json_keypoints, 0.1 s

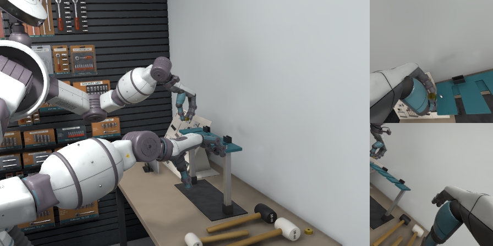R 564 -423 301, 55 15 -82, 79 21 57, 119, tips 21 -14 152, 30 130 154, 6 130 155. L 751 185 332, 0 -1 -100, -94 -35 1, 17, tips 21 -38 153, 30 -76 155, 6 -75 154. Base. Camera 114 -1455 693, 35 91 -22, 93 -37 -4
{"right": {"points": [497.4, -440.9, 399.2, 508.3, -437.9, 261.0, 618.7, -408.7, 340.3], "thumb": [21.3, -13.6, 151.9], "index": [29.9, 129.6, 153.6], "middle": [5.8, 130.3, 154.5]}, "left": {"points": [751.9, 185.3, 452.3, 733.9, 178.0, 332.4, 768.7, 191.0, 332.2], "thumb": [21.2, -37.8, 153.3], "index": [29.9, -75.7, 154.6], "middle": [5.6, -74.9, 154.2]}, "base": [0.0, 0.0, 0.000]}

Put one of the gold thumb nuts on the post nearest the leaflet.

{"right": {"points": [496.9, -440.8, 399.4, 508.0, -437.5, 261.3, 618.3, -408.3, 340.7], "thumb": [21.2, -13.5, 151.9], "index": [30.0, 129.5, 153.6], "middle": [5.7, 130.2, 154.5]}, "left": {"points": [765.0, 175.9, 444.3, 755.3, 170.9, 324.3, 775.4, 180.4, 324.3], "thumb": [23.4, -55.5, 148.4], "index": [29.2, -63.8, 150.7], "middle": [6.5, -69.9, 152.2]}, "base": [0.0, -0.1, 0.000]}
